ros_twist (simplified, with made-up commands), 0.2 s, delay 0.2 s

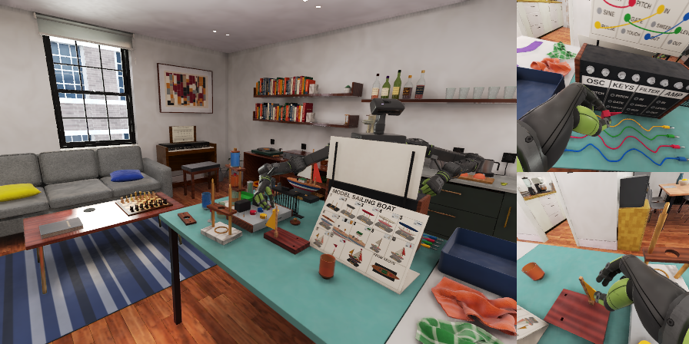R 447 -711 948, 51 44 -75, 66 -75 0, 17, tips 15 31 124, 24 63 125, 6 63 125, -10 40 66, -21 39 60. L 382 47 1010, -37 -63 -69, -87 49 1, 2, tips 16 -35 124, 16 -60 125, 7 -45 62, -10 -42 56, -22 -42 51. Base. Camera 1594 -826 1404, -97 5 -24, 4 100 3

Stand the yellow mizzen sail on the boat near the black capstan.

right_twist: {linear: {x: 0.053, y: 0.039, z: -0.072}, angular: {x: 0.00, y: 0.00, z: 0.00}}
right_gripper: {position: 0.017}
right_thumb: {thumb_x: 0.000, thumb_y: 0.000, thumb_z: 0.000}
right_index: {index_x: 0.000, index_y: 0.000, index_z: 0.000}
right_middle: {middle_x: 0.000, middle_y: 0.000, middle_z: 0.000}
right_ring: {ring_x: 0.000, ring_y: 0.000, ring_z: 0.000}
right_little: {little_x: 0.000, little_y: 0.000, little_z: 0.000}
left_twist: {linear: {x: 0.000, y: 0.000, z: 0.000}, angular: {x: 0.00, y: 0.00, z: 0.00}}
left_gripper: {position: 0.000}
left_thumb: {thumb_x: 0.000, thumb_y: 0.000, thumb_z: 0.000}
left_index: {index_x: 0.000, index_y: 0.000, index_z: 0.000}
left_middle: {middle_x: 0.000, middle_y: 0.000, middle_z: 0.000}
left_ring: {ring_x: 0.000, ring_y: 0.000, ring_z: 0.000}
left_little: {little_x: 0.000, little_y: 0.000, little_z: 0.000}
cmd_vel: {linear: {x: 0.000, y: 0.000}, angular: {z: 0.00}}
